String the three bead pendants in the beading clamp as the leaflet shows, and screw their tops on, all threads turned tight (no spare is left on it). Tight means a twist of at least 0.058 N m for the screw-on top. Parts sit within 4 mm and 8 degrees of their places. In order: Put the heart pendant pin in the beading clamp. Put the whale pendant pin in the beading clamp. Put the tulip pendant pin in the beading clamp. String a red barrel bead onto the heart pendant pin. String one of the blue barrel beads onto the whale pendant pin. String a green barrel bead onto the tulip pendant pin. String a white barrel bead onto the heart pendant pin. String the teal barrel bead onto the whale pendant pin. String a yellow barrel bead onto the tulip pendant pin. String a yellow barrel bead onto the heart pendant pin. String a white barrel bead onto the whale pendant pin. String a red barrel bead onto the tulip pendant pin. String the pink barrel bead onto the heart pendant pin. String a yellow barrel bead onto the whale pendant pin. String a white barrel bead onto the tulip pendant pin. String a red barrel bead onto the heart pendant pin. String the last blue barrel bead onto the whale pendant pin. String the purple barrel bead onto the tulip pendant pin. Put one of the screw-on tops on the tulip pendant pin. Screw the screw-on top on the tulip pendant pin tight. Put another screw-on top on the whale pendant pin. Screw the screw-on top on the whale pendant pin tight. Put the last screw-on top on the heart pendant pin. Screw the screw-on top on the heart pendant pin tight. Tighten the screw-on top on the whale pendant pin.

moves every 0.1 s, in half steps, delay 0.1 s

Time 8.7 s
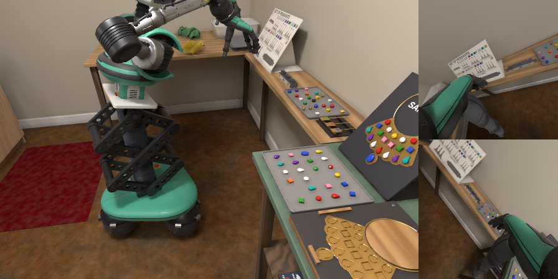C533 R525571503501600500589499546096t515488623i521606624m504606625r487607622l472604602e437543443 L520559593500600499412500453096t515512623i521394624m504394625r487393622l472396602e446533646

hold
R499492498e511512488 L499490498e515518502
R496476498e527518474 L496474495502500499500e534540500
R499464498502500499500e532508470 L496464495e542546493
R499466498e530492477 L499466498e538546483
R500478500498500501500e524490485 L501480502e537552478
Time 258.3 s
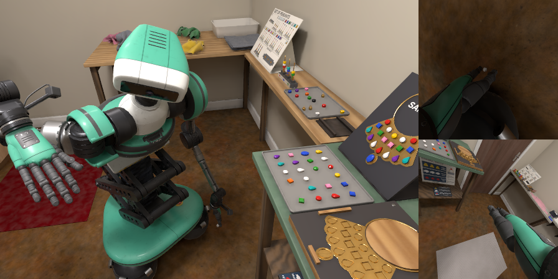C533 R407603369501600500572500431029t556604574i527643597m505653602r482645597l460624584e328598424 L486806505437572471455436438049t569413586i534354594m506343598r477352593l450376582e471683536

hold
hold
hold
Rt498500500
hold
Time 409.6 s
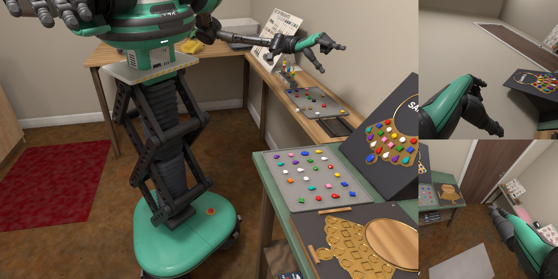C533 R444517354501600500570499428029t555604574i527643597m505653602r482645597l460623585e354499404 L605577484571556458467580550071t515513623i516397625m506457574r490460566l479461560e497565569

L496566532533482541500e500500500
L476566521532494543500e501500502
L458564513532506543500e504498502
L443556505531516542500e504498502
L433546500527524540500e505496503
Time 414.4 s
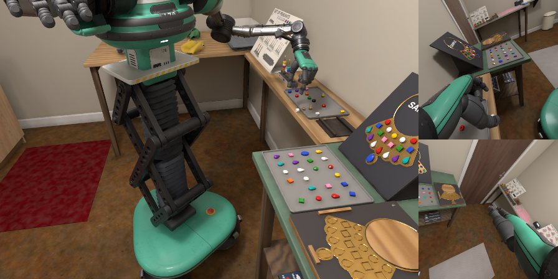C533 R444517354501600500570499428029t555604574i527643597m505653602r482645597l460623585e354499404 L581604496471594484467505594037t515488625i515417626m506457574r490460566l479461560e518564566

L523530512495500515500t500491500i500512500
L516544510t500492500i500512500
L508556503t500493500i500506500
L503558500t500497500i500505500
L500550500i500504499
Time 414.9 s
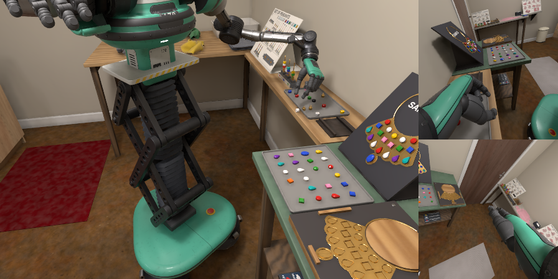C533 R444517354501600500570499428029t555604574i527643597m505653602r482645597l460623585e354499404 L586615498461590481467505594016t515475625i515431626m506457574r490460566l479461560e522566561

L500536500t500498499i500506499m500500498r500500498l500500498
L500522500t500498500i500501500m500499500r500500499l500500499
Lm500500501
L500502500r500500501l500500501
hold
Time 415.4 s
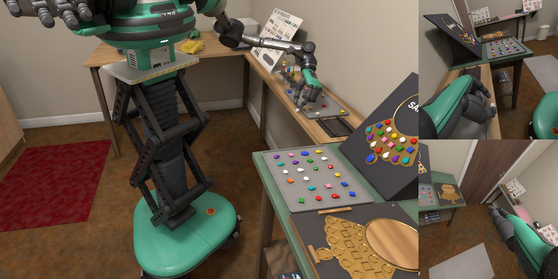C533 R444517354501600500570499428029t555604574i527643597m505653602r482645597l460623585e354499404 L586622498462591481466505594012t515473625i515434626m506457574r490460566l478461559e522567560

hold
L500498500
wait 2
L500500500
L500504500
L500508500501500502500
L500510500
L500510500
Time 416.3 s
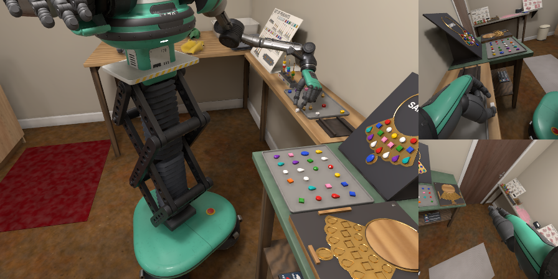C533 R444517354501600500570499428029t555604574i527643597m505653602r482645597l460623585e354499404 L586624498461590482466505594012t515473625i515434626m506457575r490460566l478461560e523568559

L497510500
L497510500
L500510500
L500508500
L500508500
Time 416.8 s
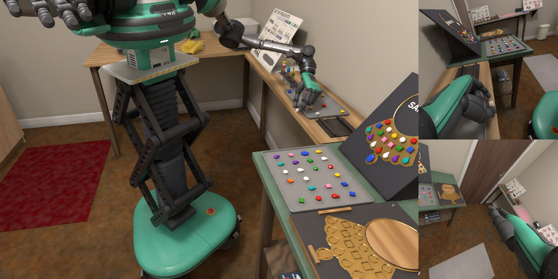C533 R444517354501600500570499428029t555604574i527643597m505653602r482645597l460623585e354499404 L586626498461590482466504594012t515473625i515434626m506457575r490460566l478461560e522568558

L500508500
L502508499
L500508500
L500508500
L500500500
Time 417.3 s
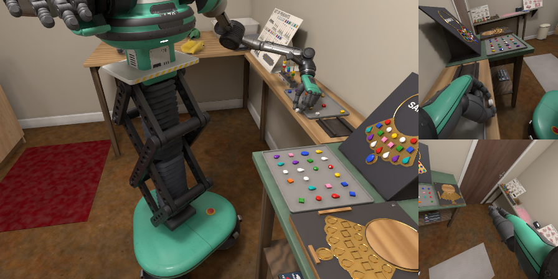C533 R444517354501600500570499428029t555604574i527643597m505653602r482645597l460623585e354499404 L586628498461590482466505594012t516473625i515434626m506457575r490460566l478461560e523569557

hold
hold
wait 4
L500500500503498500500
L500500500506498500500t499500499
L500500500507500502500
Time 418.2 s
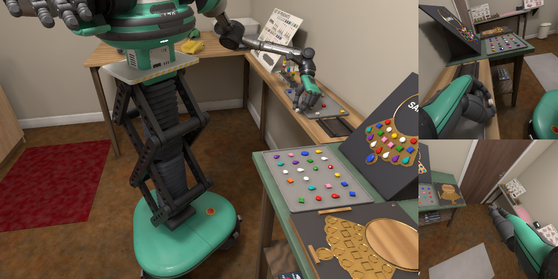C533 R444517354501600500570499428029t555604574i527643597m505653602r482645597l460623585e354499404 L586629498461591484465502594012t515472624i515434626m506457575r490460566l478461560e523568558

L502500499505502503500
L502500499505500503500t500501500
L500500500504500502500
L500500500503500500500
hold
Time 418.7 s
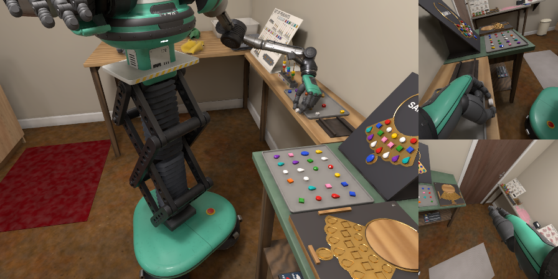C533 R444517354501600500570500428029t555604574i527643597m505653602r482645597l460623585e354499404 L586629498459591488466498594013t515473624i515434626m506457575r490460566l478461560e524568558

hold
Lt500499501i500504500
Lt500496501i500506500
Lt500496500
Lt500494500i500507500
Lt500494500i501507500
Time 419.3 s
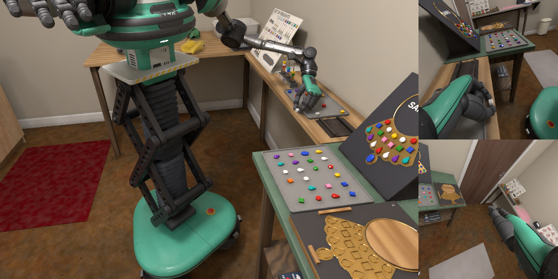C533 R444517354501600500570500428029t555604574i527643597m505653602r482645597l460623585e354499404 L586629498459591488466497594006t515469625i516439626m506457575r490460566l478461560e524568558

Li501507500
Lt500497499i501505498m500500499r500500499l501500499
Lm500500497r500500498l501500498
Lr500500497
Li500503499m500500497l500499498
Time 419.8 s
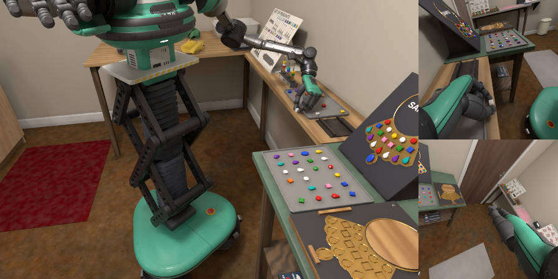C533 R444517354501600500570500428029t555604574i527643597m505653602r482645597l460623585e354499404 L586629498459591488466497594005t515469625i516442626m506457572r490460564l479461558e524568558

hold
hold
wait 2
L500502500
L500506500
hold
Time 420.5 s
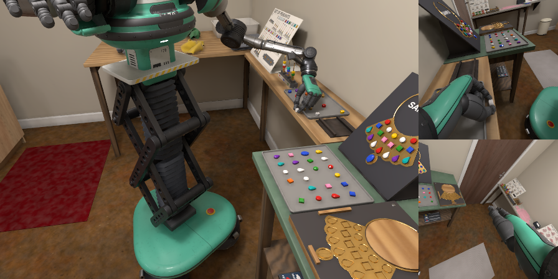C533 R444517354501600500570499428029t555604574i527643597m505653602r482645597l460623585e354499404 L586629498459591488466498594005t515469625i516442626m506457571r490460563l479460557e524568558

hold
hold
L498486501
L500468503
L505458506502500499500
L512462514502500496500
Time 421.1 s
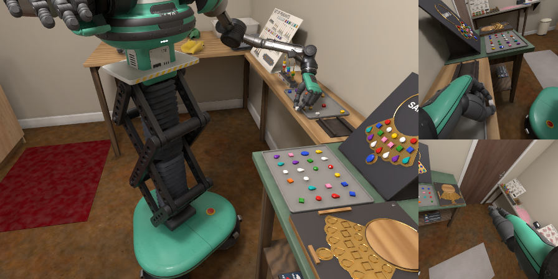C533 R444517354501600500570500428029t555604574i527643597m505653602r482645597l460623585e354499404 L586624498460591488466497594005t515469625i516442626m506457571r490460563l479460557e524566560

L524476527502500490500
L537490542504500486500
L542498551507500483500
L539500548507500481500
L525500534507500478500
